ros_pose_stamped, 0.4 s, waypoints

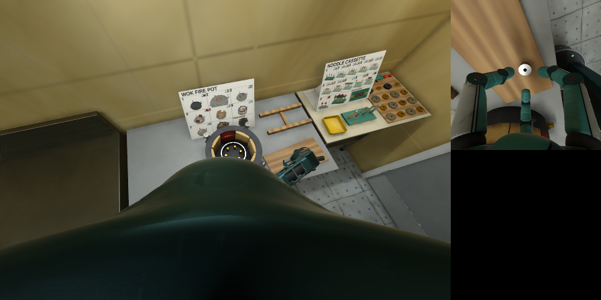R 368 -376 76, 0 1 -100, -82 57 0, 47, tips 0 -32 152, 28 16 152, -27 16 152. Base. Camera 90 -2 911, 41 -1 -91, -2 -100 0
pose: {position: {x: 0.3681, y: -0.3757, z: 0.0763}, orientation: {x: -0.465, y: 0.885, z: 0.003, w: 0.003}}
gripper: {position: 0.0470}
thumb: {thumb_x: 0.0000, thumb_y: -0.0318, thumb_z: 0.1523}
index: {index_x: 0.0280, index_y: 0.0162, index_z: 0.1525}
middle: {middle_x: -0.0271, middle_y: 0.0157, middle_z: 0.1521}
base: {forward: 0.0000, left: 0.0000, turn_left: 0.000}

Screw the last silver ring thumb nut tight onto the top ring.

pose: {position: {x: 0.3695, y: -0.3753, z: 0.0420}, orientation: {x: -0.466, y: 0.885, z: -0.001, w: -0.001}}
thumb: {thumb_x: 0.0000, thumb_y: -0.0312, thumb_z: 0.1526}
index: {index_x: 0.0274, index_y: 0.0158, index_z: 0.1526}
middle: {middle_x: -0.0266, middle_y: 0.0156, middle_z: 0.1519}
